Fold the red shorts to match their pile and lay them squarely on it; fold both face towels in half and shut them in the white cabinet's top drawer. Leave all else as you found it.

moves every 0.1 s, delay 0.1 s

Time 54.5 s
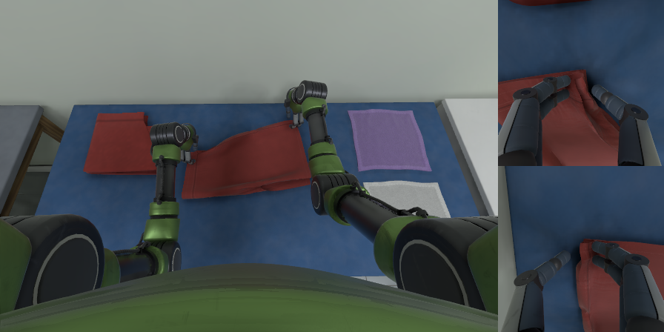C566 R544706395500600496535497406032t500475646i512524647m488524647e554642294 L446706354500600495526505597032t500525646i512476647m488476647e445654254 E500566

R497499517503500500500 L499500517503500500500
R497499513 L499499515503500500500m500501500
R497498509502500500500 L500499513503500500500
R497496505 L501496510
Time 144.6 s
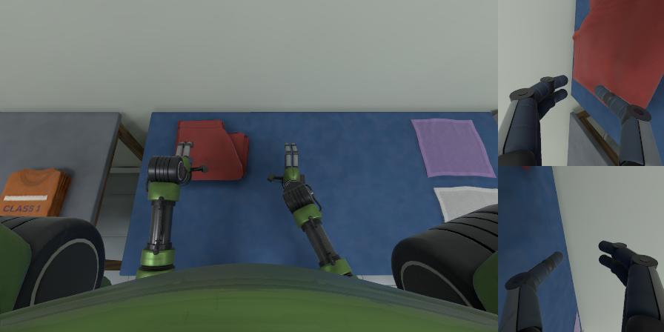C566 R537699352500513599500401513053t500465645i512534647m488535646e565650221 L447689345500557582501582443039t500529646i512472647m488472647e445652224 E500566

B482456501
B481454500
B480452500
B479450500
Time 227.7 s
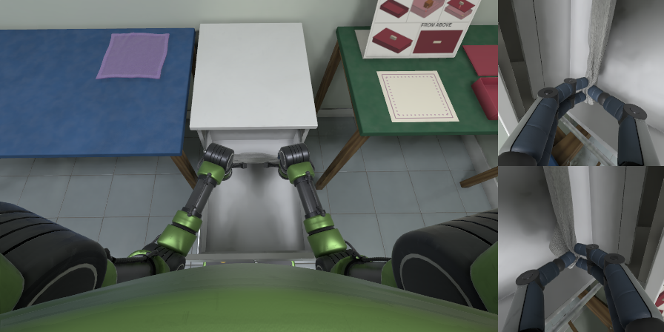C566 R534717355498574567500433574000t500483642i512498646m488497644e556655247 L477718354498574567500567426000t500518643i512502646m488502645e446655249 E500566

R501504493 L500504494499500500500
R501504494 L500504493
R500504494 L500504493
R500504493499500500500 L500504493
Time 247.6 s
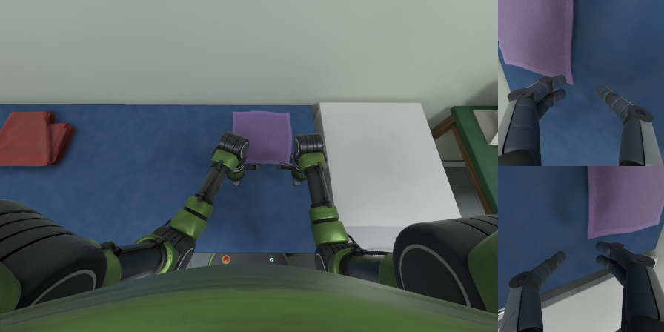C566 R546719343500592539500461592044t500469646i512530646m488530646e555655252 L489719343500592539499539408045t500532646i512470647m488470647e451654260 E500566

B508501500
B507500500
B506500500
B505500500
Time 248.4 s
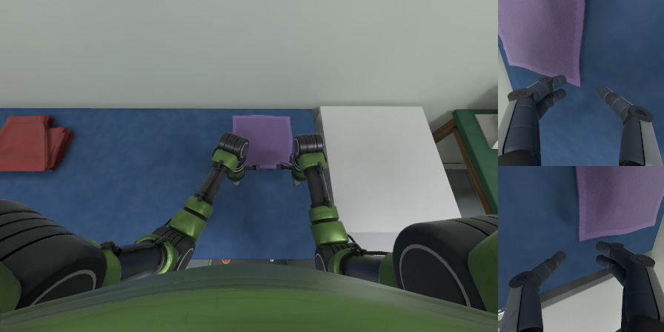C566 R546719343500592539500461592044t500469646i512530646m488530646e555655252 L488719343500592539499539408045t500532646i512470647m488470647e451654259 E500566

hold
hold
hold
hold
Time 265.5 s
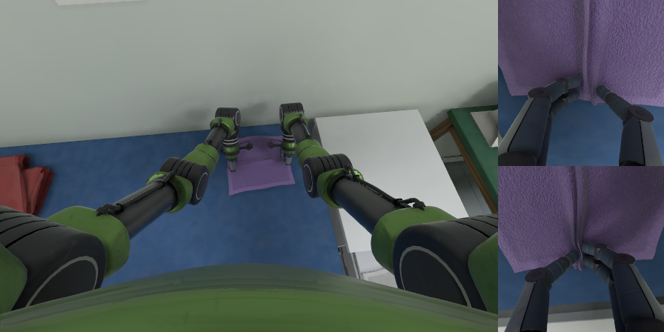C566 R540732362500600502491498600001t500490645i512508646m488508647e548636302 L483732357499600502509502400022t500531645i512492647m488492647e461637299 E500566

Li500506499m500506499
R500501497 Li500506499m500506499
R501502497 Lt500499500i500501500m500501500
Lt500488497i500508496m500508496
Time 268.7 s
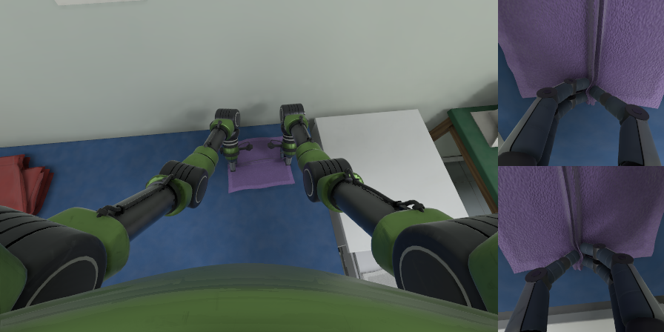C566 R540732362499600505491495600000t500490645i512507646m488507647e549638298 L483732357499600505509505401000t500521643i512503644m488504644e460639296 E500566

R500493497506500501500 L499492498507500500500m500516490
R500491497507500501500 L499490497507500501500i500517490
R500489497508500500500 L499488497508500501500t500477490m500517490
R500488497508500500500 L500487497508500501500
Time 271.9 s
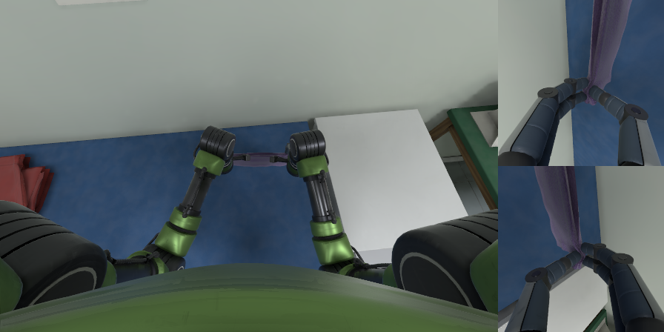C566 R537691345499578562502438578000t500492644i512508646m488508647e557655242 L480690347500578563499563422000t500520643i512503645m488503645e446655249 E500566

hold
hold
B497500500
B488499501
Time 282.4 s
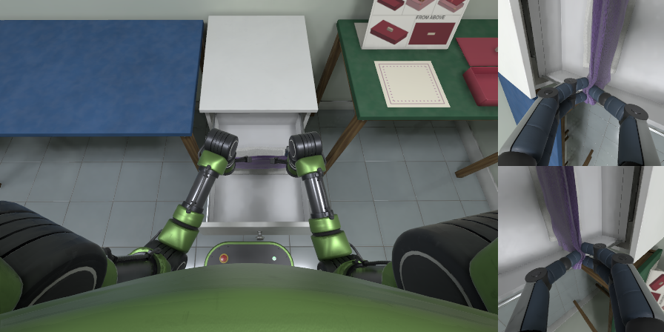C566 R539701347500581559502441581000t500492644i512508647m488507647e556655244 L481701349500581559499559419000t500520643i512503645m488503645e447655251 E500566

R500507499 L500507500
R501507499499500500500 L500507499499500500500
R501507499 L500507499499500500500
R501507500499499500500 L500507499
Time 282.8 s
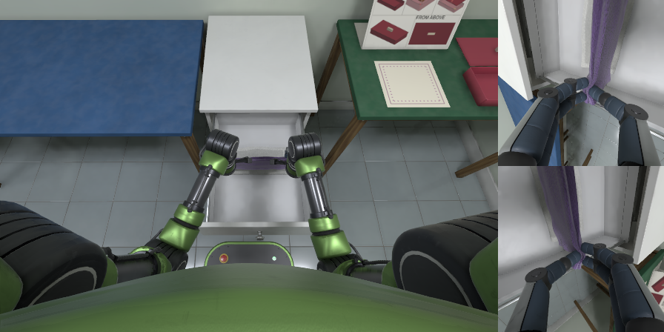C566 R539703347500581558502442581000t500492644i512508647m488507647e556655245 L482703349500581558499558419000t500520643i512503645m488503645e447655252 E500566

R500507500 L500507500499500500500
R500507500499500500500 L500507499499500500500
R500507499499500500500 L500507499498500500500
R500506499499500500500 L500507499
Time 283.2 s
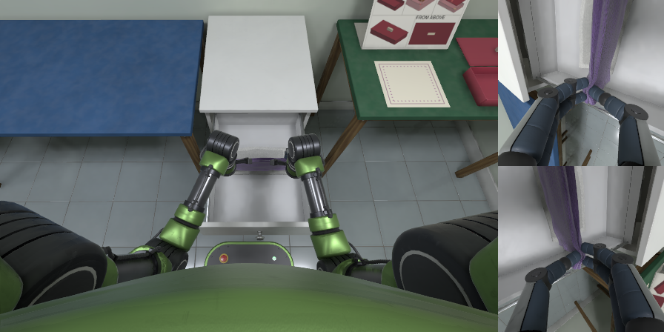C566 R539706347500582557502443582000t500492644i512508647m488507647e556655245 L482706349500582557499557418000t500520643i512503645m488503645e448654252 E500566

R500506499499500500500 L500507499
R500507499499500500500 L500507499499500500500
R500507499499500500500 L499507499
R500507499499500500500 L499507499499500500500
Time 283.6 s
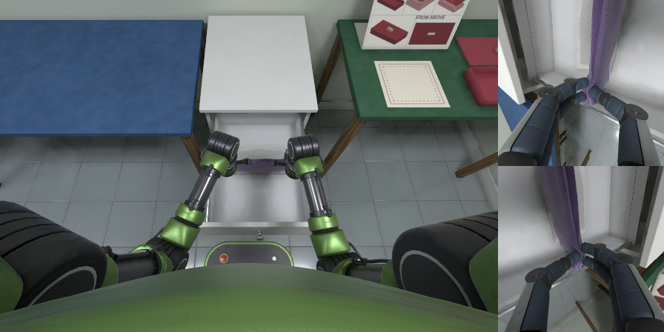C566 R539708347500583556502444583000t500491644i512508647m488507647e556655246 L482708349500583556499556417000t500520643i512503645m488503645e448654253 E500566

R501507499499500500500 L499507499499500500500
R501507498498500500500 L500507498498500500500
R500507498 L500507498
R500506498 L500507498
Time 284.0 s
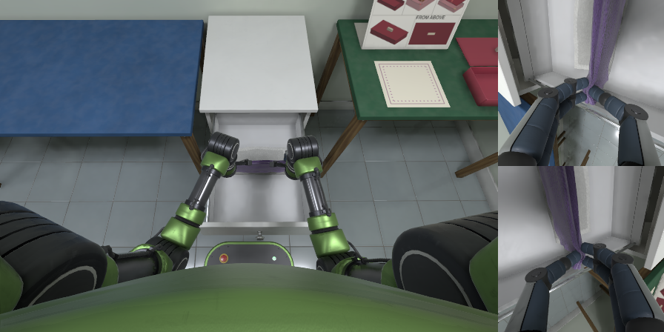C566 R539711347500584555502445584000t500491644i512508646m488507647e556655246 L482711349500584555499555416000t500520643i512503645m488503645e448654254 E500566

R500507498499500500500 L500507498499500500500
R500507498 L500507498
R500507498499500500500 L500507498499500500500
R500506497499500500500 L499506497499500500500
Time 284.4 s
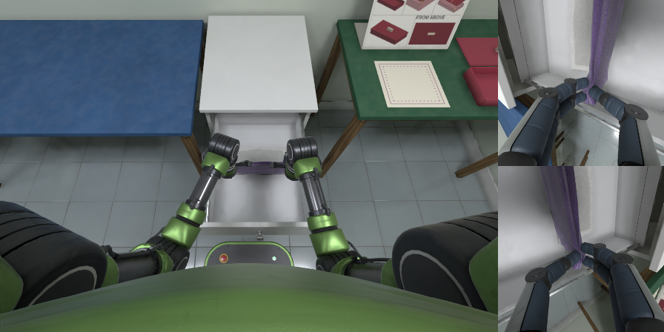C566 R539713347500584554502446584000t500491644i512508646m488507647e556655247 L482713348500584554499554416000t500520643i512503645m488503645e448654254 E500566

R500506497498500500500 L499506497498500500500
R500507497 L499506497
R500507497 L500507497
R501507496498500500500 L500507497499500500500
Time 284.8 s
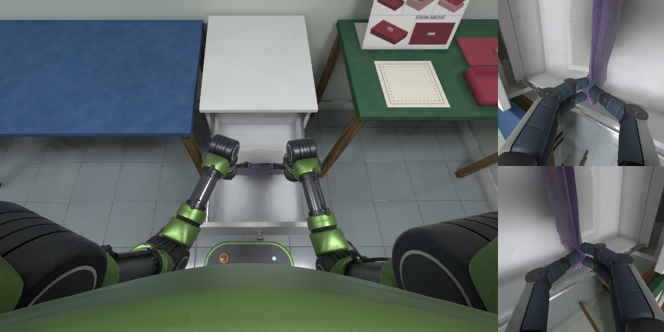C566 R539715346500585552502448585000t500491644i512508646m488507647e556655247 L482715348500585552499552415000t500520643i512503645m488503645e448654254 E500566

R501506495 L500506496498500500500
R500505495 L500505495
R500505495498499499500 L500505494498500500500
R500505494 L499505494
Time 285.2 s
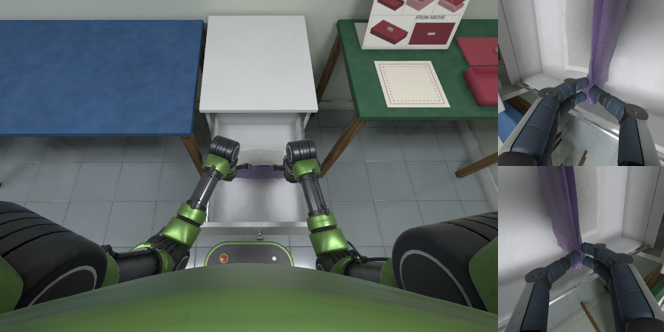C566 R539717345500586551502449586000t500491644i512508646m488507647e556655247 L482717347500586551499551414000t500520643i512503645m488503645e448654254 E500566

R500505494498500500500 L499505494498500500500
R500505494 L499505494
R500504494499500500500 L500505494
R500504494499500500500 L500504493499500500500
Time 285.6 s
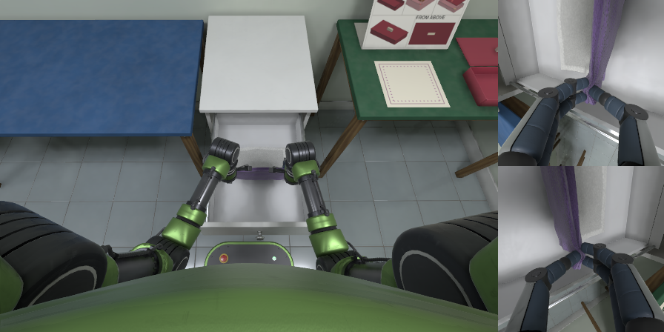C566 R539719343500587549502451587000t500491644i512508646m488507647e556655246 L482719345500587549499549413000t500520643i512503645m488503645e448654254 E500566

R500504493498500500500 L500504493498500500500
R500504493 L500504493
R500504493 L500505494
R500504494499500500500 L500505494499500500500
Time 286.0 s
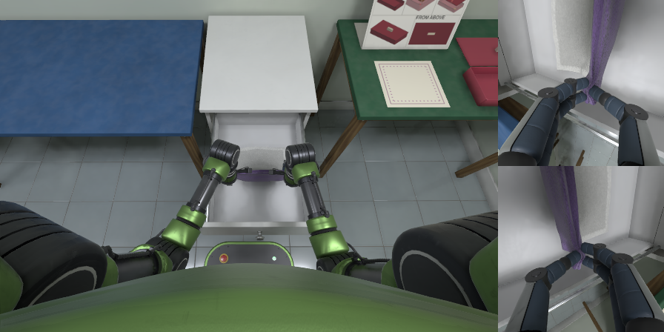C566 R539721341500588548502452588000t500491644i512508646m488507647e556655246 L482721343500588548499548412000t500520643i512503645m488503645e448654253 E500566

R500504494498500500500 L499504494498500500500
R501505494 L499504493
R501505494498499500500 L499504493498500500500
R500505493498499500500 L500505493
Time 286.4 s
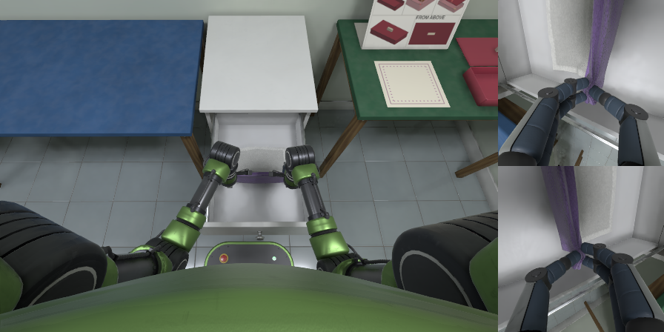C566 R539722340500589546502454589000t500491644i512508646m488507647e556655245 L482722341500589546499546411000t500520643i512503645m488503645e448654253 E500566

R500504493 L500505494498500500500
R500504493498500500500 L500505494
R500504493 L499504494498500500500
R500504494498500500500 L500504494
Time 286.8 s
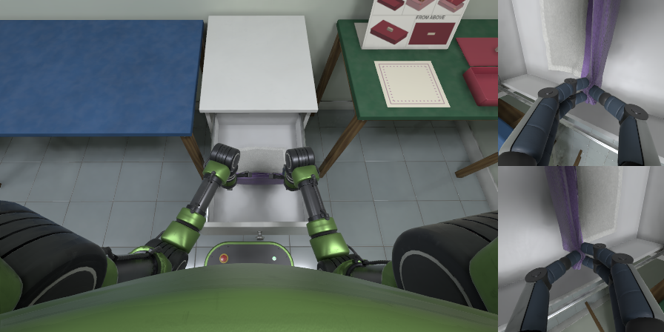C566 R539724337499590544501456590000t500491644i512508646m488507647e556655244 L482724339500590544499544410000t500520643i512503645m488503645e448655252 E500566

R500504494 L500504493498500500500
R500504494498500500500 L500504493
R500505493 L500504493498500500500
R500505493498500500500 L499504494
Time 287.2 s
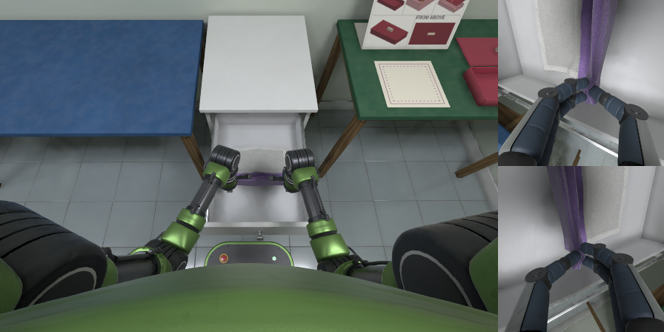C566 R539726336499590543502457590000t500491644i512508646m488507647e556655244 L482726337500590543499543410000t500520643i512503645m488503645e447655251 E500566

R500505493 L499504494498500500500
R500504494498500500500 L499505494
R500504494 L500505493498500500500
R500504494498500499500 L500505493
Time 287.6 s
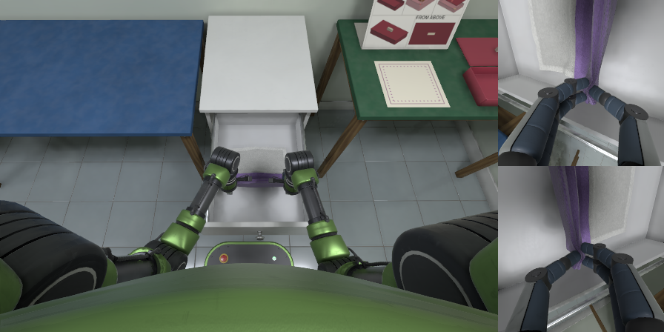C566 R539727334499591541502459591000t500491644i512508646m488507647e556655243 L482727336500591541499541409000t500520643i512503645m488504645e447655251 E500566

R500504493 L500504493498501500500
R501504493498500500500 L500504494
R500504493 L500504494498500500500
R500504494498500500500 L500504494
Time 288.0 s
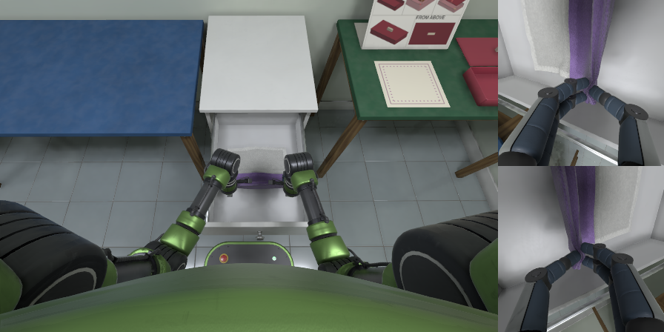C566 R539729332500592539502461592000t500491644i512508646m488507647e556655243 L482729334500592539499539408000t500520643i512503645m488504645e447655251 E500566

R500505494 L499505494498500500500
R500505494 L499505493
R500505494499500500500 L499505493498500500500
R500504494498500500500 L500505493
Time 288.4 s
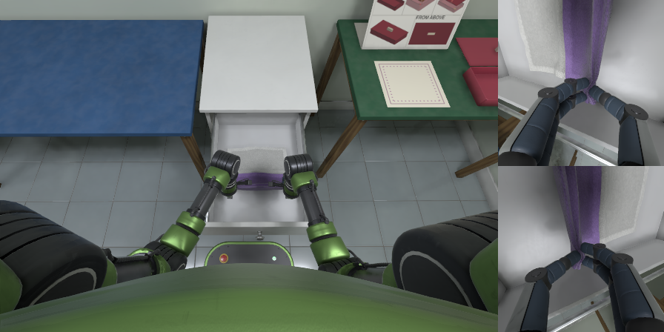C566 R539731330500593538502462593000t500491644i512508646m488507647e557655242 L482731332500593537499537407000t500520643i512503645m488504645e447655250 E500566

R500504494 L500505494498500500500
R501505494498500500500 L500505494
R501505494498500500500 L500504494498500500500
R500505493 L500504494
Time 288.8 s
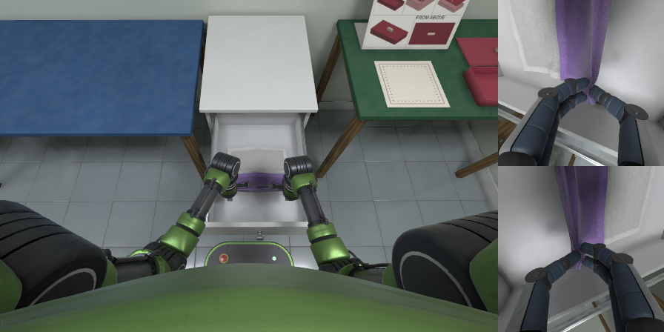C566 R539732328500593536502464593000t500491644i512507646m488507647e557655242 L482732330500593536499536407000t500520643i512503645m488504645e447655250 E500566

R500505493498500500500 L500504494
R500505493 L499505494499500500500
R500505494498500500500 L499505494498500500500
R500505494 L499505494
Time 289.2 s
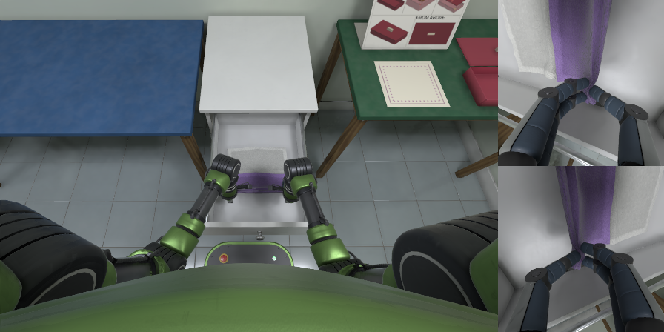C566 R539734326500594534502466594000t500491644i512507646m488507647e557655242 L482734328500594534499534406000t500520643i512503645m488504645e447655250 E500566

R500505494498499500500 L500505494498500500500
R500504494 L500505494
R500504494498500500500 L500505494498500500500
R500504494 L500505494
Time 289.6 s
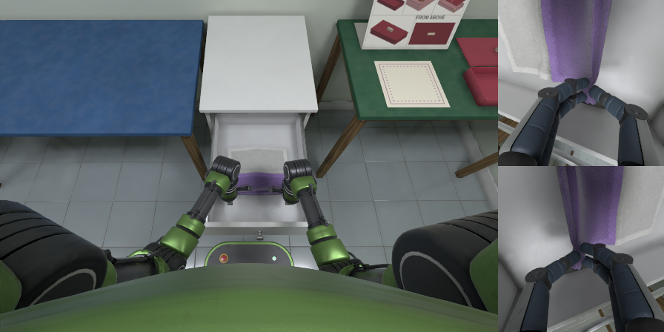C566 R539736324500595532501468595000t500491644i512507646m488507647e557655242 L482736326500595532499532405000t500520643i512503645m488504644e447655250 E500566

R500505494498500500500 L500504494498500500500
R500505494 L500504493498500500500
R500505494498500500500 L499505493
R500504493 L499505493498500500500
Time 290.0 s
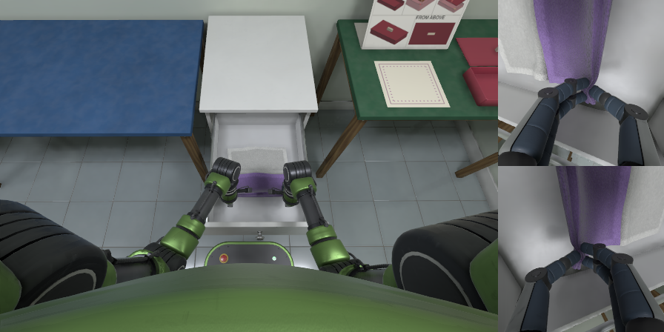C566 R539738323500595530502470595000t500491644i512507646m488507647e557655242 L482737325500595530499530405000t500520643i512503645m488504644e447655250 E500566

R500504493498500500500 L499505493
R500504493 L500504494498500500500
R500504493498500500500 L500504493
R500504493 L500503494498500500500
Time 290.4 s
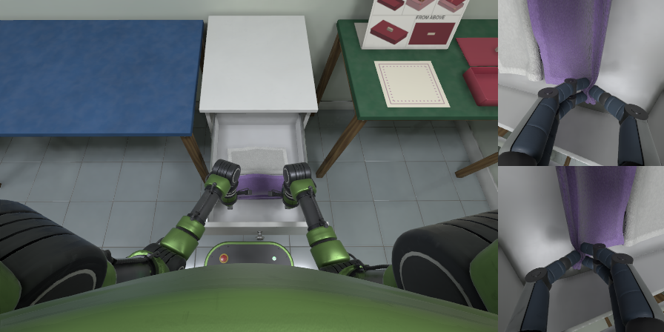C566 R539739321500596529502471596000t500491644i512507646m488507647e557654241 L482739323500596528499528404000t500520643i512503645m488504644e446655249 E500566

R500504493498500500500 L500503493
R500504493 L499503493
R500504493 L499504493499500500500
R500503493499500500500 L499504493
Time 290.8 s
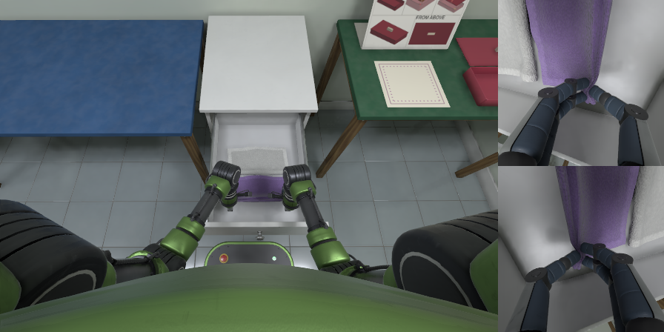C566 R539741319500596527502473596000t500491644i512507646m488507647e557654241 L482740321500596527499527404000t500520643i512503645m488504644e446655249 E500566

R500503493 L500504493499500500500
R501503493499500500500 L500503492498500500500
R501503493 L500503492
R500503493499500500500 L500503492
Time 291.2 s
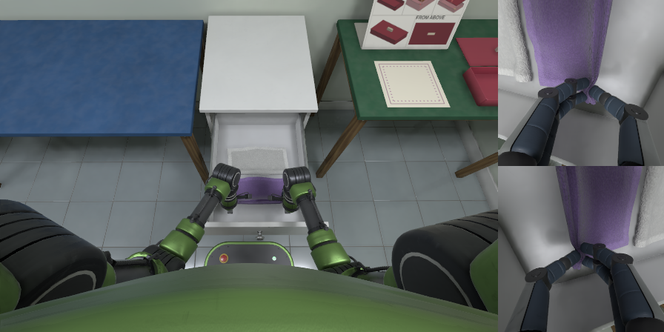C566 R539742317500597526502474597000t500491644i512507646m488507647e557654240 L482742319500597526499526403000t500520643i512503645m488504644e446655248 E500566

R500502493 L500502493499500500500
R500502494499500500500 L500502494
hold
hold
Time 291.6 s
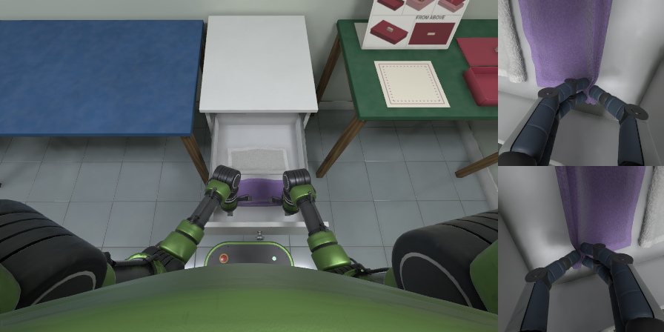C566 R539743315500597525502475597000t500491644i512507646m488507647e557654239 L482743317500597525499525403000t500520643i512503645m488504644e446655247 E500566

hold
R500499499
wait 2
Rt500522487i500482490m500479489 Lt500479491i500514491m500514491
Rt500507495i500496496m500494495 Lt500489497i500498498m500497498
Rt500489501i500512500m500512499 Lt500501501i500480501m500480501
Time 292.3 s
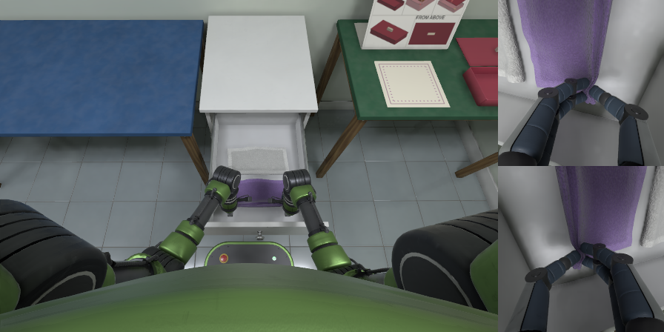C566 R539743314500597525502475597000t500491644i512507646m488507647e558654239 L482743316500597524499524403000t500520643i512503645m488504644e445655247 E500566

Rt500483502i500518501m500518500 Lt500506502i500478501m500473502
Rt500481503i500519501m500519501 Lt500509503i500472502m500473502
Rt500488502i500512501m500513501 Li500482501m500483501
Rt500496500i500504500m500505500 Lt500503501i500491501m500493501
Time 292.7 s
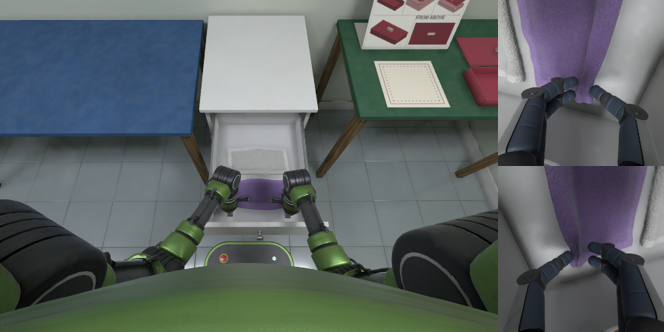C566 R539743314500597524502476597032t500475646i512524647m488523647e557654239 L482743316500597524499524403030t500525645i512479646m488478646e445655247 E500566

Li500499500m500499500
Ri500499500m500499500 Lm500501500
hold
Lm500501500
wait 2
R500496499 L500496499
R500493499 L500493499
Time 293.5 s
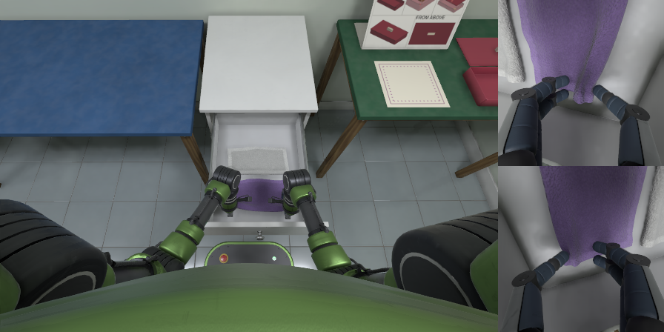C566 R539743314500597524502476597035t500473645i512525647m488525647e557654239 L482743316500597524499524403035t500527646i512475646m488475646e445655247 E500566

R500489500 L500488499
R500486500 L500485499
R500483500501499499500 L500482500501500500500
R500481500 L500481500
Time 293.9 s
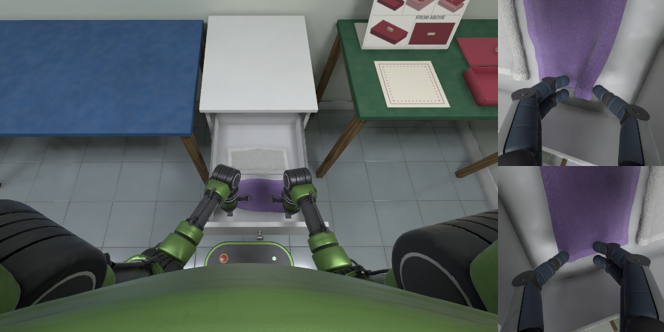C566 R539739315500597525502475597035t500473645i512525647m488525647e558654237 L482738316500597525499525403035t500527646i512475646m488475646e445655246 E500566

R500480500 L500480500502501501500
R500479500502500500500 L499480499
R500480500 L499481499
R499482500 L499482499501500500500
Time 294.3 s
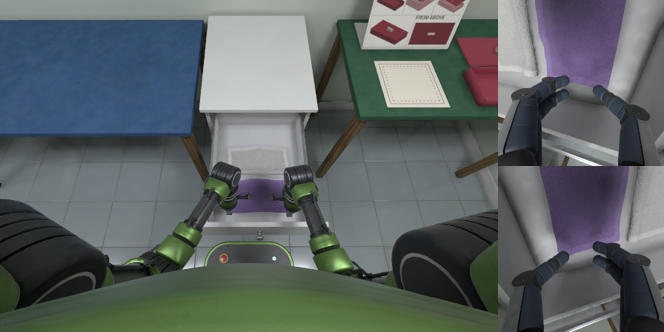C566 R539733315500597526501474597035t500473645i512525647m488525647e558654236 L482733316500597526498526403035t500527646i512475646m488475646e444655244 E500566

R499484500 L500484499
R499487500 L500487499
L500492499501500500500
hold
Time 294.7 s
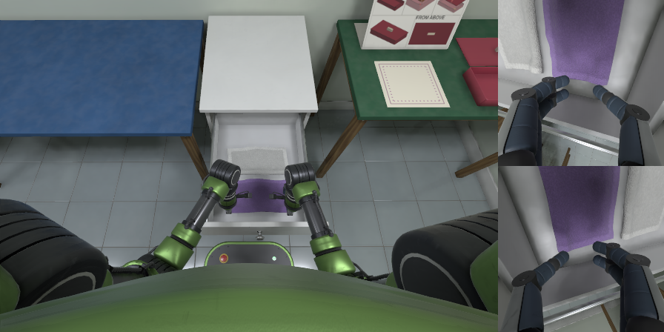C566 R539728315500596527501473596035t500473645i512525647m488525647e559654234 L482728316500596527498527404035t500527646i512475646m488475646e443655243 E500566

R500498500 L500498499
hold
R500499500501500500500
hold
hold
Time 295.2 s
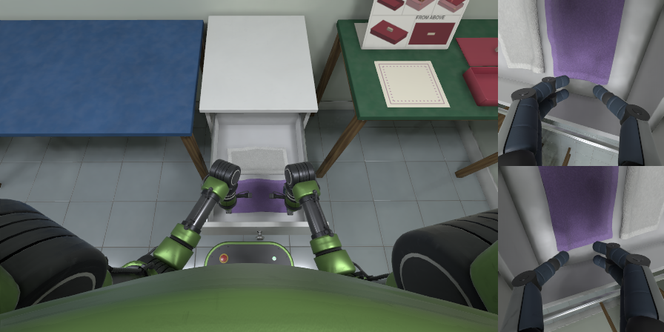C566 R539727315500596527501473596035t500473645i512525647m488525647e559654234 L482727316500596527498527404035t500527646i512475646m488475646e443655243 E500566

hold
R499502503 L500502503
R499505507 L501505507
R498509512499500500500 L502509511499500500500
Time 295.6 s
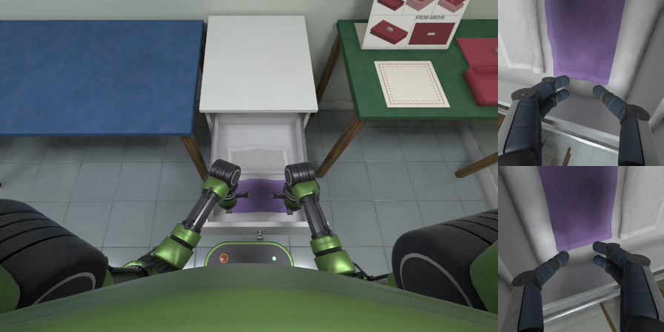C566 R539728316500596527501473596035t500473645i512525647m488525647e558654235 L482728317500596527498527404035t500527646i512475646m488475646e443655244 E500566

R497511515 L502512514
R497514517 L502514516
R496515518499500500500 L502515516499499500500
R497516518 L502516515499499500500
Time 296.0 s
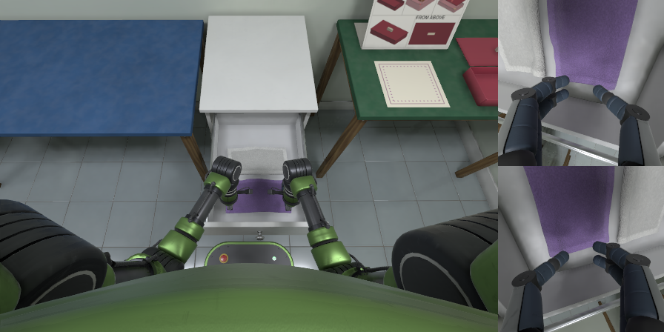C566 R538732321500596526501474596035t500473645i512525647m488525647e557654240 L482732321500596526498526404035t500527646i512475646m488475646e445655247 E500566

R497516517498500500500 L502516515
R497517515 L502517513498500500500
R497517513 L502516512
R498516511499500500500 L502516509
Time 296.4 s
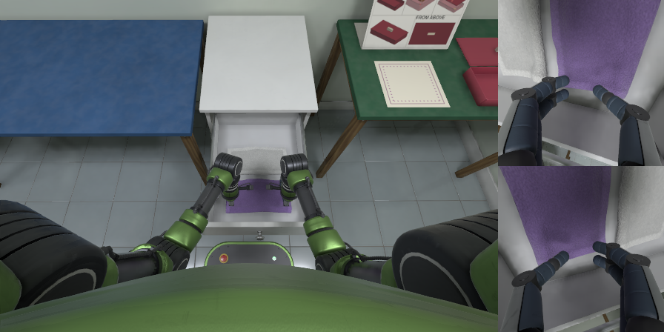C566 R537738327500597524501476597035t500473645i512525647m488525647e555655249 L483738326500597524499524403035t500527646i512475646m488475646e449654255 E500566

R498515509499500500500 L502515507499500500500
R499513507 L501514505
R499512505499500500500 L501512504499500500500
R499510504 L500510503
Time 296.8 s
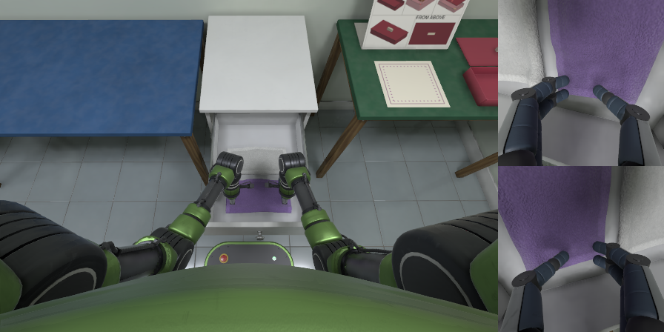C566 R536743329500597523501477597035t500473645i512525647m488525647e554654254 L484743329499597523499523403035t500527646i512475646m488475646e451654259 E500566

R499508502 L500507502
L500504501
hold
hold
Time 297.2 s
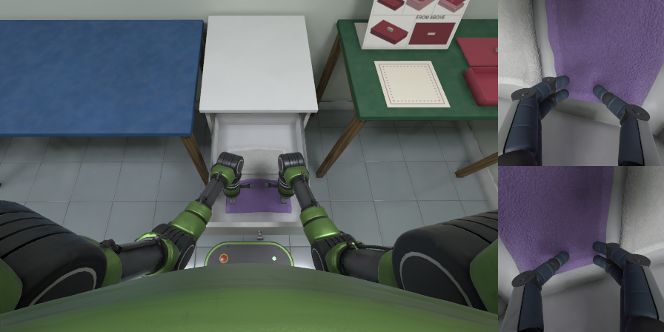C566 R536745330500597523501477597035t500473645i512525647m488525647e554654256 L484745329499597523499523403035t500527646i512475646m488475646e452653261 E500566

L500500499
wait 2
R500500500
L500500499
hold
L500501499
R500499499
L500501500
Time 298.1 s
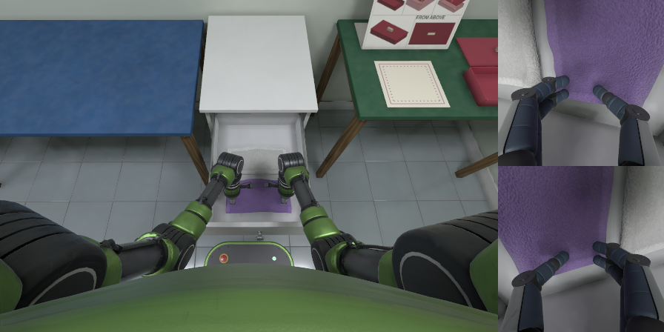C566 R536745330500597523501477597035t500473645i512525647m488525647e554654256 L484745329499597523499523403035t500527646i512475646m488475646e452653261 E500566

R500500499
hold
Lt500499500
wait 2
L500500500
R500500500 L500501500
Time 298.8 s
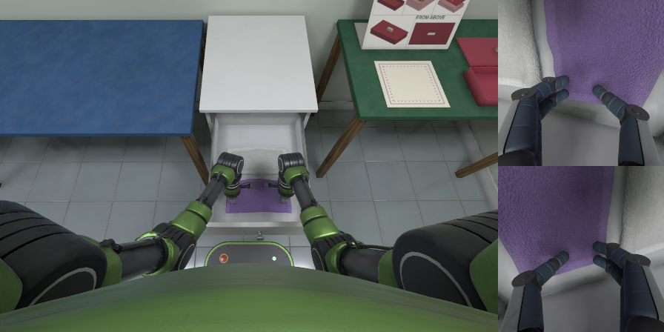C566 R536745330500597523501477597035t500473645i512525647m488525647e554654256 L484746329499597523499523403034t500526646i512475646m488475646e452653261 E500566

R500501500 L500502500
L500502500
L500502500
L500502500
